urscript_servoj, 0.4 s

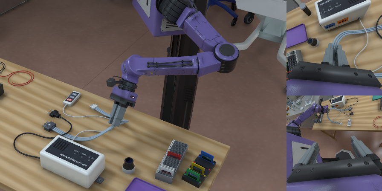R joints 141 73 72 129 128 69 -25, 352 -95 437, 5 79 -61, 87 -33 -36, 94. L joints 118 118 49 127 13 80 14, 398 548 114, 44 44 -79, 33 -89 -31, 13. Torso joints 819. Camera 707 1644 1101, -28 -75 -60, -95 30 7
servoj([2.4554, 1.2720, 1.2553, 2.2446, 2.2383, 1.2091, -0.4421]) # right
rq_move(0) # right
servoj([2.0636, 2.0610, 0.8610, 2.2157, 0.2224, 1.4033, 0.2485]) # left
rq_move(218) # left
set_torso([0.819])

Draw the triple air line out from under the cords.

servoj([2.0205, 1.7041, 1.0700, 2.2715, 0.1159, 1.8970, -0.0578]) # left
rq_move(230) # left
